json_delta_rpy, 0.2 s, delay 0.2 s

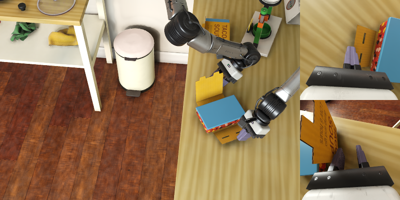R 381 20 37, 39 -67 -62, -88 -47 -5, 34. L 638 128 42, 27 -46 -85, -88 -48 -2, 0. Base. Camera 1450 -71 1354, -58 -10 -81, -13 99 -3

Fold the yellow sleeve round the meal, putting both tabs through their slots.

{"right": {"position": {"x": 7.4, "y": 3.6, "z": 0.2}, "rotation": {"roll": 0.5, "pitch": -0.8, "yaw": -0.1}}, "left": {"position": {"x": 0.1, "y": -0.3, "z": -0.3}, "rotation": {"roll": 0.2, "pitch": 0.3, "yaw": 0.0}}}
